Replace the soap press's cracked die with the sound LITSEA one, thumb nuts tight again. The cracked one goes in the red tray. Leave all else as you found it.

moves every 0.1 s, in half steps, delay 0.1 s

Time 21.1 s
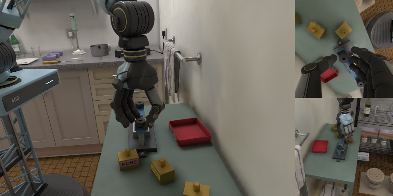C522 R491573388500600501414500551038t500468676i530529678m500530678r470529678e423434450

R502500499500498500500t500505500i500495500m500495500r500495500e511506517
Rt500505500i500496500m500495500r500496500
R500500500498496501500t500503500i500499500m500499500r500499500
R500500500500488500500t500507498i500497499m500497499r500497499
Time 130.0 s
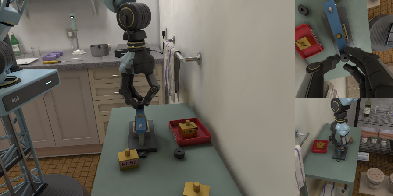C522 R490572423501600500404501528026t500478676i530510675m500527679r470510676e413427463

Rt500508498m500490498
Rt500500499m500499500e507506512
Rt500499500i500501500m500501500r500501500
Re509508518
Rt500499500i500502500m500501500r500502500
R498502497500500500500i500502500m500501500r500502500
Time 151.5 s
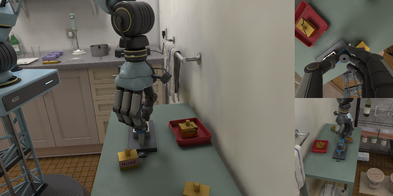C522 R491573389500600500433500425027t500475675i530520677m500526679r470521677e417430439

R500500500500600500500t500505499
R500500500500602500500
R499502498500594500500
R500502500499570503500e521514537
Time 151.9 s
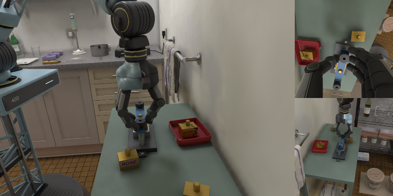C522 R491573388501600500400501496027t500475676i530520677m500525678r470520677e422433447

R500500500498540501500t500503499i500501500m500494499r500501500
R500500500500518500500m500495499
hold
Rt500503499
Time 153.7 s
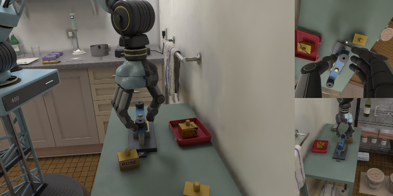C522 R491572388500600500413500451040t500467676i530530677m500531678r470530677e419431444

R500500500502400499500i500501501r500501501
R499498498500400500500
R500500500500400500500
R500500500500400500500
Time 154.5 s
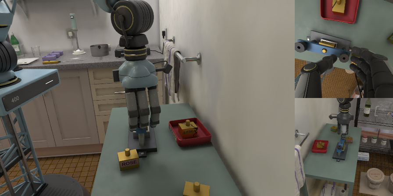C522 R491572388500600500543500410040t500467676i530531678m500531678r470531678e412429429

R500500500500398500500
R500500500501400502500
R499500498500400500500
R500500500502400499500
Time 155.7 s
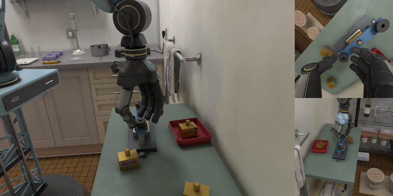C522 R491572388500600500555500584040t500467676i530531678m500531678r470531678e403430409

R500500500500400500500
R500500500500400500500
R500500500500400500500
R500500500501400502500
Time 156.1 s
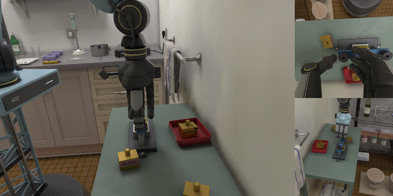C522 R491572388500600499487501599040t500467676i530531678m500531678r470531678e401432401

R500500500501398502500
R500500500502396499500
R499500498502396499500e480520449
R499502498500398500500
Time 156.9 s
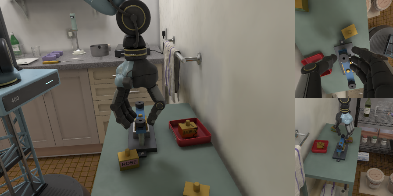C522 R491572388500600500402500522040t500467676i530531678m500531678r470531678e395438386

hold
hold
hold
R501500502t500504500i500496500m500497500r500496500
Rt500507500i500492500m500493500r500492500
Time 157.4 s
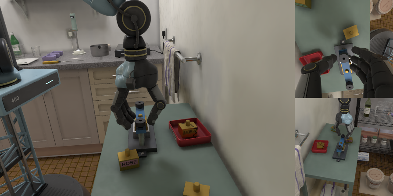C522 R491572388500600499402500518040t500467676i530531678m500530678r470530678e395439385

R503500501t500510500i500489500m500490500r500489500
Rt500511500i500489500m500489500r500489500
R502500499500502500500t500505500i500494500m500501500r500494500
Rt500501499i500499499m500498499r500499499
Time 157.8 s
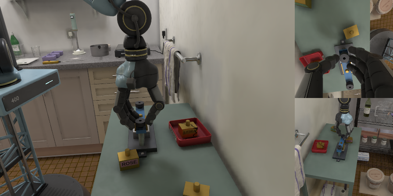C522 R491572388500600500402500518027t500475676i530520679m500525679r470519679e396439385

Rt500511496i500496498m500491497r500496498
R500500500t500520491i500491496m500485495r500491496
Rt500528487i500487495m500481494r500487495
R500500500500504500500
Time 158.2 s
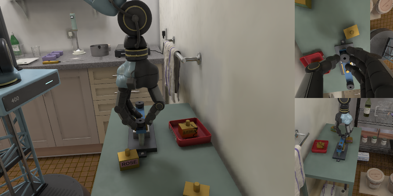C522 R492573388500600500402500519025t500478675i530511675m500527679r470511675e396439385

R497500499500514500500i500493497m500478493r500493497
R496500500500530500500t500524489i500497499r500497499
R496500500500560500500t500523490i500499500r500499500
R496500500500586500500t500522491
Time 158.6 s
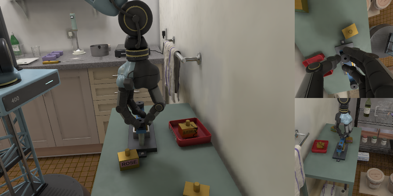C522 R492573388500600500408500539024t500480675i530505672m500528679r470505673e397438388

R494500502500600500500t500521491i500501501m500478493r500501501
R494500502500604500500t500520492
R494500502500606500500t500519492i500502501m500479494r500502501
R495500503500606500500t500518492m500480494
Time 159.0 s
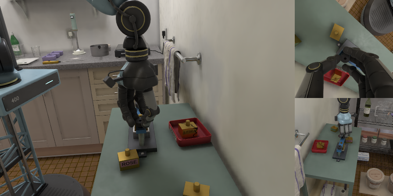C522 R492573387500600500447500585025t500479675i530506673m500527679r470506673e399435394

R495500503498606501500t500518493i500502501
R496500505498604501500t500517493r500501501
R496500505500604500500
R496500505500604500500
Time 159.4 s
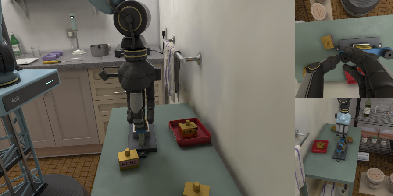C522 R491573387500600500517500599025t500479675i530508674m500527679r470507674e402432403

R497500507500606500500m500481494r500501500
R499500506498606501500t500516493i500501500
R500500507498604501500t500516494
R500500507500602500500
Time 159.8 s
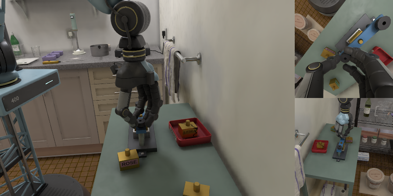C522 R490573387500600500578500562025t500479675i530508674m500527679r470508674e404430411

R502500506500602500500
R502500506500602500500t500517493e512498530
R503500505498600501500
R503500505500600500500
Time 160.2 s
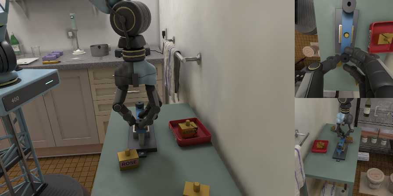C522 R490573388500600500600500497025t500479675i530509674m500527679r470508674e407429418

R503500505500600500500
R504500502500600500500
R504500502500600500500
R504500502500600500500
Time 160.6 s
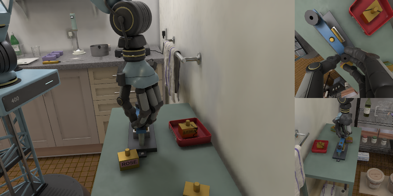C522 R490573389500600500575500434025t500479675i530509674m500527679r470508674e410429424

R504500502500600500500
R504500500498600501500
R504500500498602501500
R504500500500604500500
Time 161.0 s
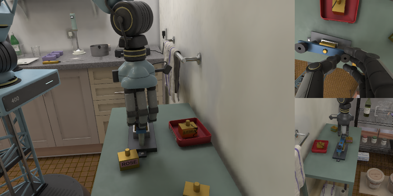C522 R491573389500600500507500400025t500479675i530509674m500527679r470508674e414429433

R503500498500604500500
R503500498500604500500t500517493i500499500m500480494r500499500
R501502497500604500500
R501500497500604500500
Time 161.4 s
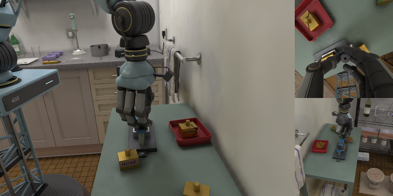C522 R492573389500600500438501421025t500479675i530508674m500527679r470508674e417431440

R501500497498602501500
R500502496498594501500
R498502497500584500500
R498502497500572500500t500516494i500501500
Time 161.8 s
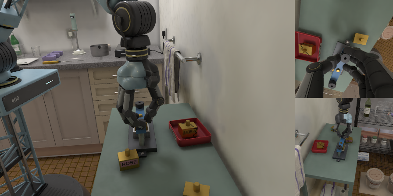C522 R492573389500600500405500469025t500479675i530508674m500527679r470507674e421432446

R496502498500564500500e512506519
R496502498500560500500
R496502498500558500500
R497502499501546502500
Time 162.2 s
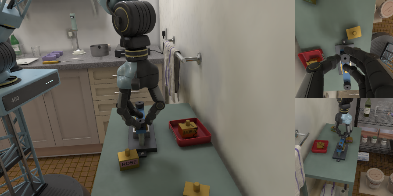C522 R492573388501600500401501513025t500479676i530508674m500527679r470507674e423434450

R497502499501530502500
R497502499500514500500
R496502500500506500500t500516494r500501500
hold
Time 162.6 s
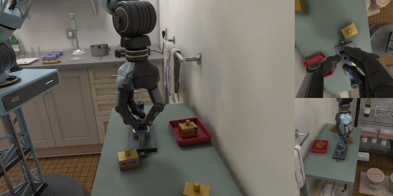C522 R492573388500600500405500530025t500479676i530509674m500527679r470507674e425435452

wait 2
Rt500510497m500488497
Rt500502500m500498500
Rt500499500m500501500
R497502499500500500500i500501500r500501500
Rt500500499i500502500m500501500r500502500
Rt500499499m500501500
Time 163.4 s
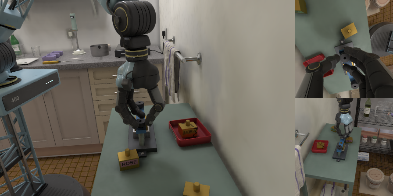C522 R492573389500600500405500531029t500476676i530509674m500529679r470509674e424435453

R497502499t500496499i500505500m500504499r500505500
R497502499500498500500t500492500i500514502m500507499r500514502
Rt500487500i500519503m500509499r500519503
R500498500t500487500i500520503m500510500r500520503
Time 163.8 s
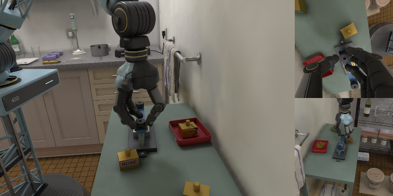C522 R492573388500600500405500530038t500472675i530518675m500534678r470517675e424435452

R500490500t500488500i500517502m500510500r500518502
R500476500t500492500i500513501m500508500r500513501
R498456501499496498500m500504500
R498442501498488497500m500501500r500504500
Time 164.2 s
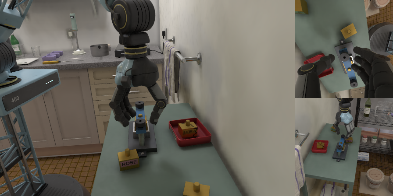C522 R492570388500600500405500530062t500459676i530538678m500544678r470538678e423434453

R492444503493464488500m500499500
R486452504488436481500m500498500
R481460507481418477500m500497500r500501500
R481462507476414477500m500497500
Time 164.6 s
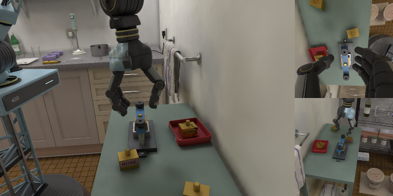C522 R490559389510599496401510499062t500458676i530540678m500544678r470540678e412426452

R482464509470416479500
R481464507467418481500
R481466507465420482500m500499500
R484468508463424486500
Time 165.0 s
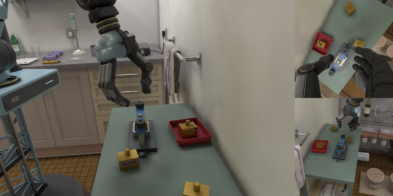C522 R487552390530594487421517441060t500458676i530540678m500542678r470540678e391416449

R485470507461428487500
R487476506468446490500
R490484504480464494500
R498492501489482498500
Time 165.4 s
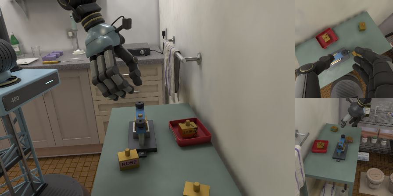C522 R484546391546587481458502409060t500458676i530540678m500541678r470540678e375411446

R500498500
hold
hold
hold
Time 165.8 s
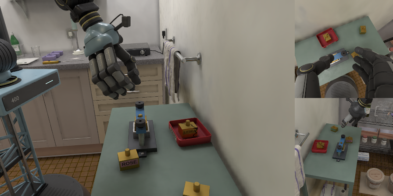C522 R484546391546586481460501408060t500458676i530540678m500541678r470540678e374411446

hold
hold
hold
hold
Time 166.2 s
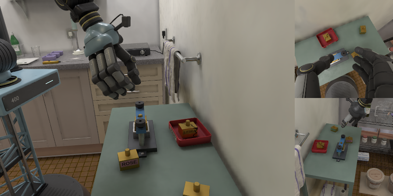C522 R484546391546587481460501408060t500458676i530540678m500541678r470540678e374411446

hold
hold
hold
hold
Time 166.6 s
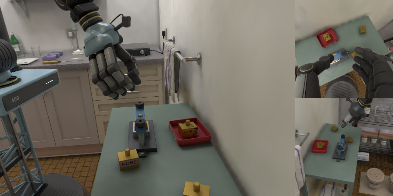C522 R484546391546587481460501408060t500458676i530540678m500541678r470540678e374411446

done
